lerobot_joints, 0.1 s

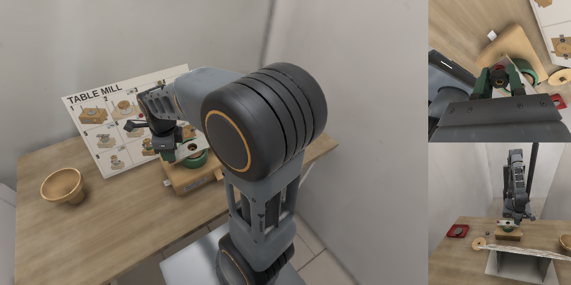R joints -8 4 121 0 55 -54, 411 47 160, 0 0 -100, 88 -48 0, 31. Torso joints 488. Base. Camera 6 127 662, 56 -33 -76, -51 -86 0
{"j1.pos": -7.5, "j2.pos": 4.0, "j3.pos": 121.0, "j4.pos": 0.0, "j5.pos": 55.1, "j6.pos": -53.7, "grip.pos": 33, "t1.pos": 488.1, "forward.pos": 0.0, "left.pos": 0.0, "turn_left.pos": 0.0}

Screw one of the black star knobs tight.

{"j1.pos": -7.8, "j2.pos": 4.0, "j3.pos": 121.1, "j4.pos": 0.0, "j5.pos": 54.3, "j6.pos": -27.4, "grip.pos": 0, "t1.pos": 488.0, "forward.pos": 0.0, "left.pos": 0.0, "turn_left.pos": 0.0}
